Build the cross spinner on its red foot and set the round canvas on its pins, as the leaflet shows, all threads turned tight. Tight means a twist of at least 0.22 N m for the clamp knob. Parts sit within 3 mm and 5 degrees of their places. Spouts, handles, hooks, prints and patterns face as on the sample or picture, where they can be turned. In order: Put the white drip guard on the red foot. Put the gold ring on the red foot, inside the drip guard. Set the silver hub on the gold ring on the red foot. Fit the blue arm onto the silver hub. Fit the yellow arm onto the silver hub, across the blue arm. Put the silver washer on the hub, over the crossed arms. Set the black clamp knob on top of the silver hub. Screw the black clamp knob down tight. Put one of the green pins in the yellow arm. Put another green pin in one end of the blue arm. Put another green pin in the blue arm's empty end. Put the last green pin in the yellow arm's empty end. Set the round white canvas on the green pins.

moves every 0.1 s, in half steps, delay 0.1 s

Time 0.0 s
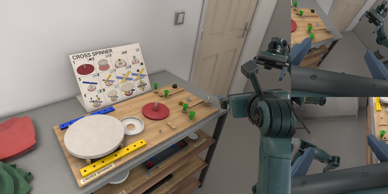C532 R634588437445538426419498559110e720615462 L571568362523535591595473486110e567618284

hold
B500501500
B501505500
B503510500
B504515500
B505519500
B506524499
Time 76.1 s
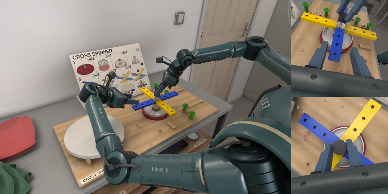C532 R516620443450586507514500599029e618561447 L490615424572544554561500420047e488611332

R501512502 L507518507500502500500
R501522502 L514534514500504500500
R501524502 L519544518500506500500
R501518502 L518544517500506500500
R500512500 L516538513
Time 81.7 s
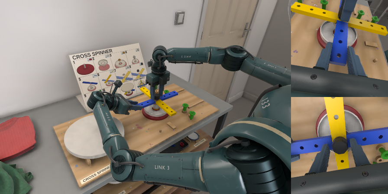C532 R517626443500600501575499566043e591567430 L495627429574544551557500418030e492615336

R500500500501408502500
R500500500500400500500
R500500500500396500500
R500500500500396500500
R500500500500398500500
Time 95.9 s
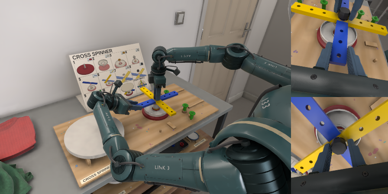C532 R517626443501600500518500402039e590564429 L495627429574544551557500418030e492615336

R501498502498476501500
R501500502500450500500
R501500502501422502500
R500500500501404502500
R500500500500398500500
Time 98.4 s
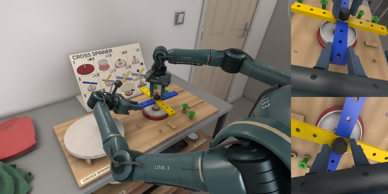C532 R517626443499600500405499532042e592570432 L495627429574544551557500418030e492615336

R500500500500396500500
R500500500500396500500
R500500500500398500500
R499500498501412502500
R500500500501434502500
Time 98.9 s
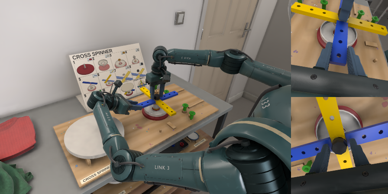C532 R517626443500600499420499440042e591571431 L495627429574544551557500418030e492615336

R501500502500464500500
hold
R499500498502498499500
R500500500502500499460
R500500500500500500460
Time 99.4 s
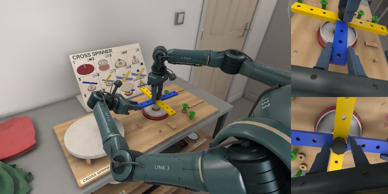C532 R517626443500600499442500418042e591571431 L495627429574544551557500418030e492615336

R500500500500500500460
hold
hold
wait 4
R499504498
R499506498498504501500
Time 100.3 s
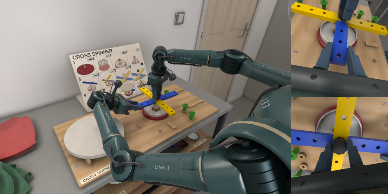C532 R517626444501600500442500418029e591571431 L495627429574544551557500418030e492615336

R499506498498526501500e501496502
R499506498500552500500
R499506498500578500500
R499506498498596501500
R499506498498604501500
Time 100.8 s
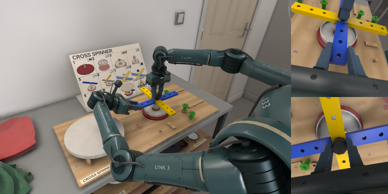C532 R517626444500600500413500451029e591570431 L495627429574544551557500418030e492615336

R499506498499604498500
R499506498499604498500
R499506498498606501500
R499506498498606501500
R499506498497604499500
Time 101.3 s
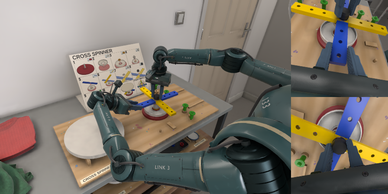C532 R517626444499600500410499544029e592569431 L495627429574544551557500418030e492615336

R499506498497606499500
R499506498498606501500
R499506498498604501500
R499506498497604499500
R499506498497606499500
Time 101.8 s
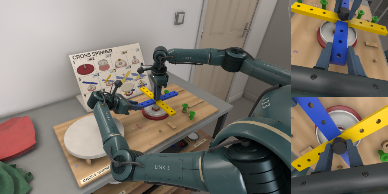C532 R517626444500600501485499599029e592569431 L495627429574544551557500418030e492615336

R501506497498606501500
R501508497498606501500
R499508498497606499500e498494494
R499508498497604499500
R499508498498604501500
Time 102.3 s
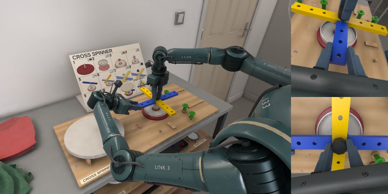C532 R517626444501600501573499568029e591567430 L495627428574544551557500418030e492615336

R501508497498604501500
R499508498498606501500
R499508498498606501500
R499508498498606501500
R499508498498606501500
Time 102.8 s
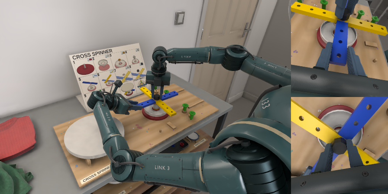C532 R517626444501600501598499479029e591566430 L495627428574544551557500418030e492615336

R499508498498606501500
R499508498498604501500
R499508498498602501500
R499508498498588501500
R499508498500568500500
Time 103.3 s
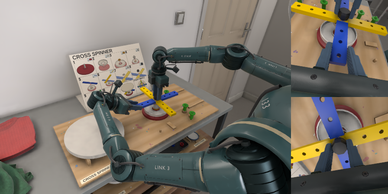C532 R517626444501600500540500408029e591565429 L495627428574544551557500418030e492615336

R499508498500540500500
hold
hold
hold
R499506498498500501513
R499504498
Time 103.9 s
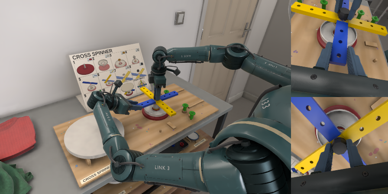C532 R517626444501600500517500401029e590564429 L495627428574544551557500418030e492615336

R499502498
R501498502500496500500
R501498502500474500500
R501498502500448500500
R500500500500424500500
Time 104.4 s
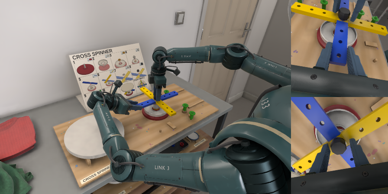C532 R517626443500600500525499403042e591565429 L495627429574544551557500418030e492615336

R500500500500406500500
R500500500500398500500
R499500503501396502500
R498500501501396502500
R500500500501396502500
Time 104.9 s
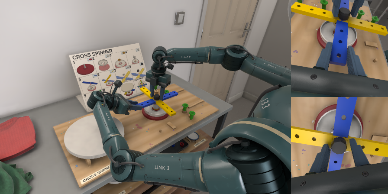C532 R517626443501600500589499454042e591566430 L495627429574544551557500418030e492615336

R500500500500396500500
R500500500500396500500
R499502498500396500500
R500500500501396502500
R501500502501396502500
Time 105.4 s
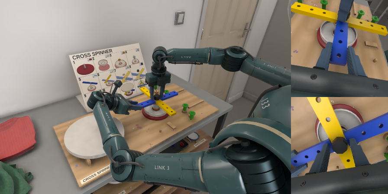C532 R517626443500600500588499547042e591568430 L495627429574544551557500418030e492615336

R500500500500396500500
R499500498500396500500
R499500498501396502500
R501500502501396502500
R500500500500396500500
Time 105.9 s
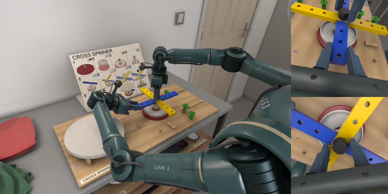C532 R517626443500600500511500599042e592569431 L495627429574544551557500418030e492615336

R500500500500396500500
R500502500500396500500
R500500500500396500500
R500500500501396502500
R500500500501396502500
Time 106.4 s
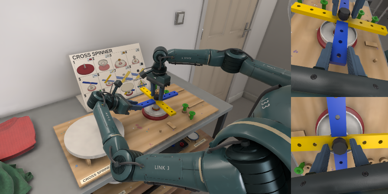C532 R517626443500600500424500565042e592570431 L495627429574544551557500418030e492615336

R500500500500396500500
R500500500500396500500
R500500500500396500500e501496497
R500500500500396500500
R500500500501400502500
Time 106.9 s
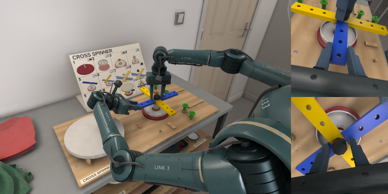C532 R517626443500600499403500474042e592570431 L495627429574544551557500418030e492615336

R500500500501414502500
R500500500500432500500
R500500500500462500500
hold
R500500500
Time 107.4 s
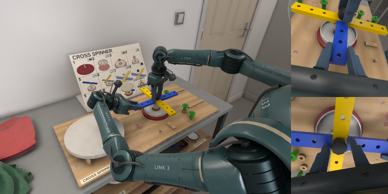C532 R517626443500600499442499419042e591571431 L495627429574544551557500418030e492615336

R500500500502500499460
R500500500502500499460
R500500500500500500460
hold
hold
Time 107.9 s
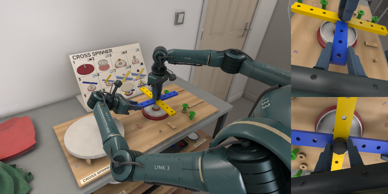C532 R517626444500600500442500418029e591571431 L495627429574544551557500418030e492615336

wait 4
R499502498
R499506498500504500500
R499506498500526500500
R499506498498552501500
R499506498498578501500
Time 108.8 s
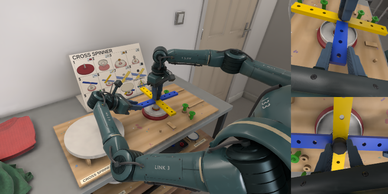C532 R517626444500600500432500426029e591571431 L495627429574544551557500418030e492615336

R499506498497596499500
R499506498497604499500
R499506498500606500500
R499506498498606501500
R499506498497606499500
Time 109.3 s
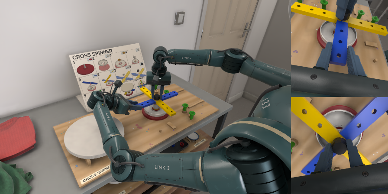C532 R517626444500600501400500507029e592570431 L495627428574544551557500418030e492615336

R499506498497606499500
R499506498498606501500
R499506498498606501500
R499506498498606501500
R499506498498606501500
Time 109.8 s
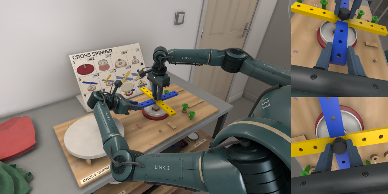C532 R517626444500600501449499586029e592569431 L495627429574544551557500418030e492615336

R499506498498606501500
R499506498498606501500
R499506498498606501500
R499506498498606501500e496494498
R499506498498606501500
